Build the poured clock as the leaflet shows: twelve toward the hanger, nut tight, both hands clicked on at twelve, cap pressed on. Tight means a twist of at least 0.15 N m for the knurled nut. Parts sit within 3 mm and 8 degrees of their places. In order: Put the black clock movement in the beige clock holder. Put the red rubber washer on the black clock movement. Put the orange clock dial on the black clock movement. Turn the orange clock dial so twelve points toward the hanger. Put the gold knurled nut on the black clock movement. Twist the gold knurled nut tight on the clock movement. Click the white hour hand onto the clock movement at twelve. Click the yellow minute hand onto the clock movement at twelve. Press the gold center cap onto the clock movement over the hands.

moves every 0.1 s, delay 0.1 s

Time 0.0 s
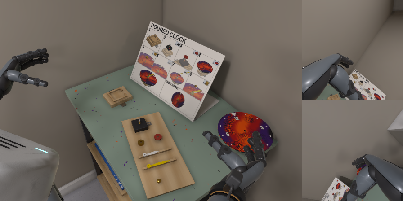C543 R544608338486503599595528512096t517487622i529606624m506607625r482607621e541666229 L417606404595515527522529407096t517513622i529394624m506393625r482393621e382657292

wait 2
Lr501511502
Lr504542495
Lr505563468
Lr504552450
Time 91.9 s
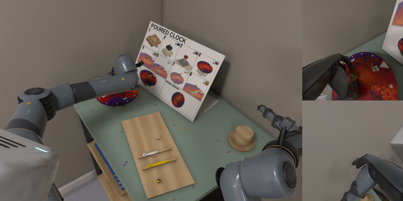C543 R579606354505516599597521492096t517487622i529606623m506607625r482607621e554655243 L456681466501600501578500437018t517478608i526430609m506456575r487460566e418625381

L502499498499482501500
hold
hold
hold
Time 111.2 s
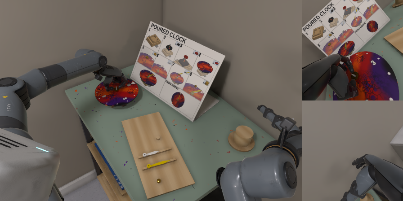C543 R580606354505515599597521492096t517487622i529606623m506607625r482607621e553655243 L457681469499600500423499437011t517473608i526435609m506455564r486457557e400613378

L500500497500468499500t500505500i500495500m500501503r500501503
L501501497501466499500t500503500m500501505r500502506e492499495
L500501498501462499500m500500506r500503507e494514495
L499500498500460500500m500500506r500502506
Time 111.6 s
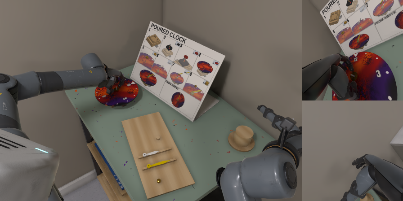C543 R580606354505515599597521492096t517487622i529606623m506607625r482607621e553655243 L457681467499600500462499407018t517477608i526430609m506456568r487459561e396607376

L499500498500455500500m500500505r500501504
L501500498501449500500
L502500497501446501500m500500502
L502499497500446501500r500500501
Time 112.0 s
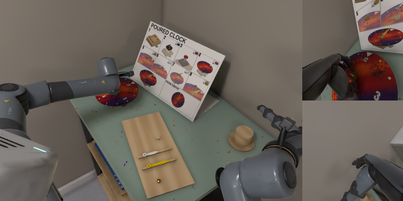C543 R579606354505515599597521492096t517487622i529606623m506607625r482607621e553655243 L456681467501600500531500405018t517477608i526430609m506456574r487460566e399617377

L502500497500447501500e551520512
L503500497500448501500
L503499497500457501500
L503500497499469501500e541502504
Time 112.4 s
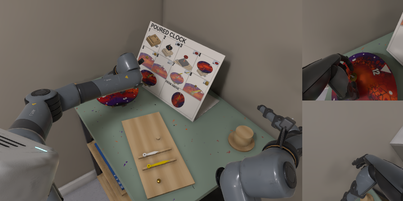C543 R579606354505516599597521492096t517487622i529606623m506607625r482607621e553655243 L457681466501600501588499453018t517477608i526430609m506456575r487460567e419626381

L501500498499483501500
hold
hold
hold
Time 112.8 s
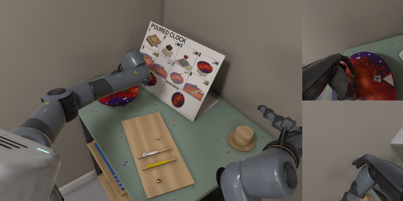C543 R580606354505515599597521492096t517487622i529606623m506607625r482607621e554655243 L457681465500600500596500473018t517477608i526430609m506456575r487460567e431626383

L500500499500501500500t501497500i500503500
Lt501495500i500505500
L500500500500501500500
L500499501500502500500t500497500i500505500
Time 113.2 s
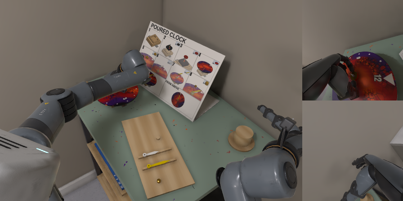C543 R580606354505515599597521492096t517487622i529606623m506607625r482607621e554655243 L457681465500600500596500472014t517475608i526432609m506456575r487460567e430627383

L500499500500504500500i500501500
L500500500500508500500t500499500i500499500
L499501500500520500500t500498500
L498501501500532500500t500497500i500499500
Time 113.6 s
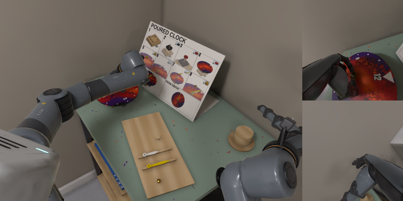C543 R580606354505515599597521492096t517487622i529606623m506607625r482607621e554655243 L457681465500600500593500462010t518472608i526435609m506456575r487460567e428626383

L497500502499542499500t500498498i500505498r500500499
L496500502499549499500m500500498r500499498
L497501502499552500500m500500497r500500497e453472490
L498501502499553500500t500497499i500503499
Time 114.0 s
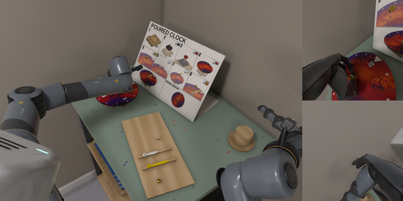C543 R580606354505515599597521492096t517487622i529606623m506607625r482607621e554655243 L457681466500600500559500419010t518472607i526436608m506456574r487460566e409622380

L499501503499553499500t500495499i500504499m500500497r500500498
L499501503500552499500r500499498
L499501503500545499500t500494498i499505498m500500497r500499498
L499501503500538499500e498486500
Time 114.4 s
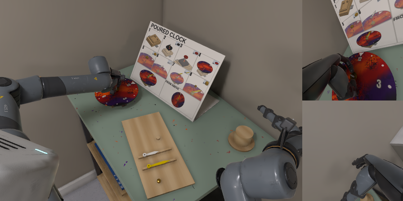C543 R579606354505515599597521492096t517487622i529606623m506607625r482607621e554655243 L457681467499600500477500403010t517472607i526436608m506456570r487459562e396611376

L499501503500534499500t501493498i500506498m500500498r500500498
L499501503500533500500
L500501503500533500500t501491497i500507497m500500498r500499498
L500501503500533500500i499508497r500499498
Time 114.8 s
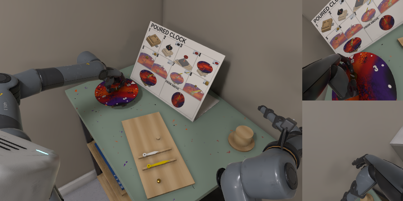C543 R580606354505515599597521492096t517487622i529606623m506607625r482607621e554655243 L457681468499600500432499427010t518472608i526436609m506456568r487459560e397608376

L501502503499531500500
L501502503499528500500t500489496i499509496m500500498
L501502502499519500500
L501502501500508500500t500488495i499510495r500499498
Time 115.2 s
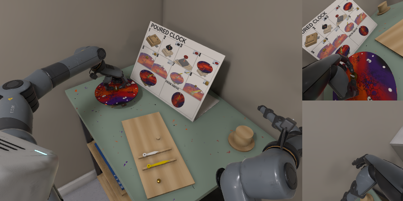C543 R580606354505515599597521492096t517487622i529606623m506607625r482607621e554655243 L458680468500600500407500462010t518472608i525436609m506456566r487458559e405616379

L500502501500502500500
Lt501488495m500499499
Lt501489496i499510496
L499502502500498500500t501495498i500504498
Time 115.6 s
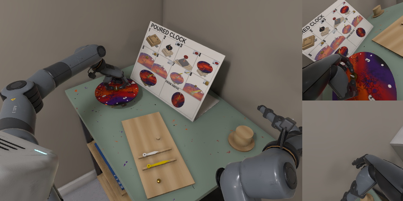C543 R579605354505515599597521492096t517487622i529606623m506607625r482607621e554655243 L458680468500600500406500466010t517472608i525436609m506455564r486457557e407617380

L498501502500495500500t500501500i500499500m500501501
L497501503500484500500
L496501502500471500500t500502500i500498500
L497500499500466500500t500506500i500494500m500500503r500501503
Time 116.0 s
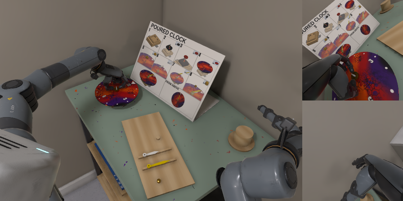C543 R580606354505516599597521492096t517487622i529606623m506607625r482607621e554655243 L457681469499600500413499450010t517472608i526436609m506456565r486457557e404616379

L498499497500467500500t500505500m500500506r500502506
L500499497500468499500m500500506r500503507
L501501497501467499500m500500506r500501506e491495495
L500502497501464499500m500500504e493512496
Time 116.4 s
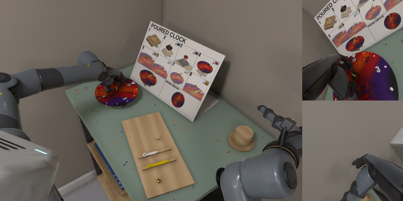C543 R580606354505515599597521492096t517487622i529606623m506607625r482607621e554655243 L457680468499600499447499415018t517477608i526430609m506456571r487460563e397607376

L499501498501461499500m500500503r500500502
L499499498500456500500
L500498498500451500500r500500501
L502500497501447501500
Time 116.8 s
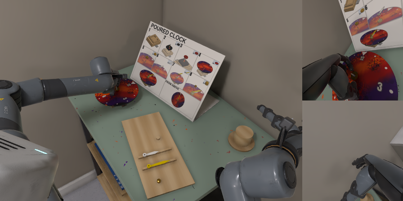C543 R579605354505515599597521492096t517487622i529606623m506607625r482607621e554655243 L456681467500600499505499400018t517478608i526430609m506456575r487460566e396613376

L502500498501446501500
L503500497500446501500e550523511
L503500497500447501500
L504499497500455501500e555509509
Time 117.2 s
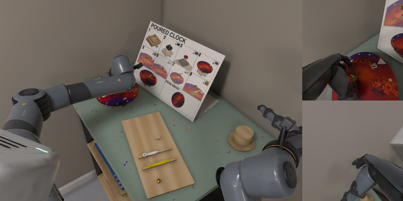C543 R580606354505516599597521492096t517487622i529606623m506607625r482607621e554655243 L456681466501600500568499427018t517478608i526430609m506456575r487459566e411624380

L503500497499465501500e546503506
L502499498499479501500
L501500498500492501500
hold
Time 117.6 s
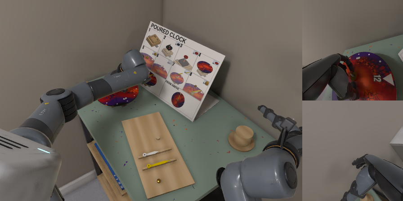C543 R580606354505516599597521492096t517487622i529606623m506607625r482607621e554655243 L457681465500600500596500472018t517478608i526430609m506456575r487459566e430627383

L499499500500500500500
hold
Lt501499500i500501500
Lt501495500i500504500
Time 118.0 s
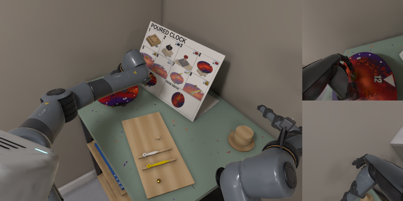C543 R579606354505515599597521492096t517487622i529606623m506607625r482607621e554655243 L457681465500600500596500472018t517478608i526430609m506456575r487459566e430627383

Lt500495500
L499500499500501500500t500496500i500504500
Li500504500
L500500500500503500500t500499500i500504501
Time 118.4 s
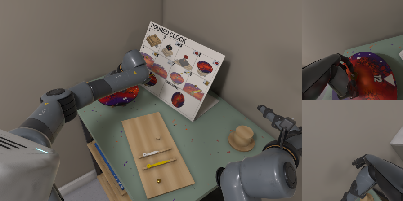C543 R580606354505515599597521492096t517487622i529606623m506607625r482607621e554655243 L457681465500600500596500472011t517473608i526434609m506456575r487459566e430627383

L500500500500507500500t500498500i500504501
L499500501499517500500t500497500i500499500
L499501501499528500500t500501499i500501499
L498501502499539499500t500497498i499506497m500500499r500500499
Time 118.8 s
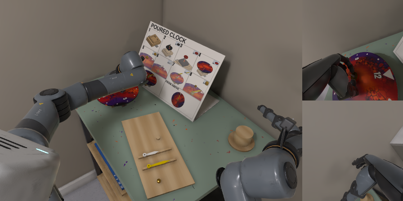C543 R580606354505515599597521492096t517487622i529606623m506607625r482607621e554655243 L457681465500600500589500455009t517471608i525436609m506456575r487459566e425626382

L497501502499548499500m500500497r500500497
L497501502500552499500i500504499e451475491
L498501502500552499500i500504498m500500497r500500497
L499501503499552499500t501495498i500505498m500500497r500500498
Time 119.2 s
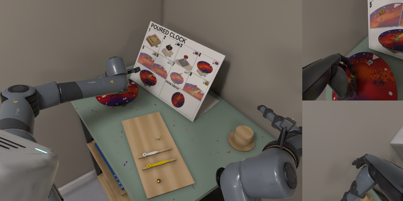C543 R579606354505515599597521492096t517487622i529606623m506607625r482607621e554655243 L456681467500600500538500408010t517473608i525437609m506456572r487459564e405620379

L499501503499553500500i500506498m500500497r500499498
L500501503500548499500t501494498r500499498e488477496
L500501503500539499500t501493497i499507497m500500498r500499498
L499501503500534500500
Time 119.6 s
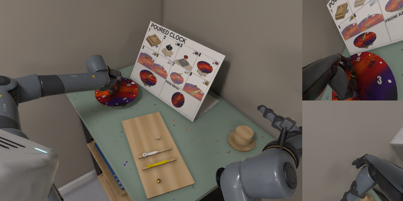C543 R579606354505515599597521492096t517487622i529606623m506607625r482607621e553655243 L457681467499600499473499404009t517472608i525437609m506456569r487459561e396609376

L499501503500533500500
L500501503500533500500t501491496i499509496m500500498r500500498
L500501503500533500500
L501501502499532500500
